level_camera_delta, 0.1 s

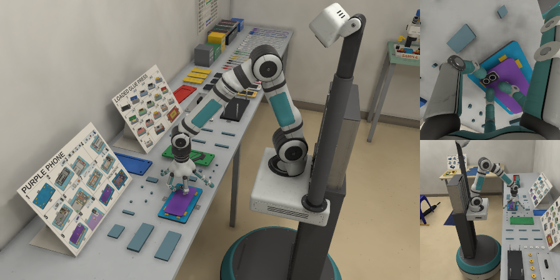R -102 1009 1117, 0 100 1, -34 1 -94, 32, tips 0 -24 133, 112 -36 129, 14 20 133, -14 19 132, -109 -35 133. Base. Camera 1033, 0 57 82, 100 -1 0

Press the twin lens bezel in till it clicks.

R500493500500500500501t500500500i499500501m500500500r500500500l496499497 B500500500
